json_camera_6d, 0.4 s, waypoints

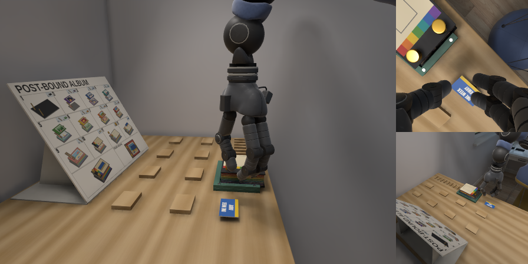R 89 72 576, 1 97 23, 53 19 -82, 29, tips 0 -27 177, 15 25 178, -15 25 178. Base. Camera 295, -1 -97 -23
{"arm": {"position": [0.089, 0.072, 0.576], "rotation": [0.845, -0.133, 0.518, 0.535, 0.194, -0.823], "gripper": 0.029, "thumb": [0.000, -0.027, 0.177], "index": [0.015, 0.025, 0.178], "middle": [-0.015, 0.025, 0.178]}, "base": [0.000, 0.000, 0.000]}

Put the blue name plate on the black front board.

{"arm": {"position": [0.079, 0.083, 0.563], "rotation": [0.483, -0.211, 0.850, 0.875, 0.104, -0.472], "gripper": 0.030, "thumb": [0.000, -0.027, 0.177], "index": [0.015, 0.025, 0.178], "middle": [-0.015, 0.025, 0.178]}, "base": [0.000, 0.000, 0.000]}
